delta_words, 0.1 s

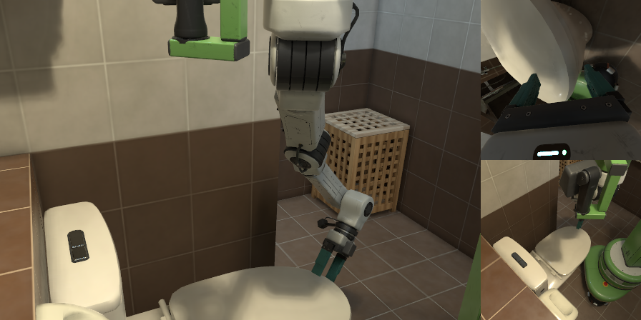R 249 811 1041, -46 77 -45, 55 64 53, 87. Camera 1274, 0 40 92, 100 -1 0

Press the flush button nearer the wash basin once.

R right 0 tipaway 0
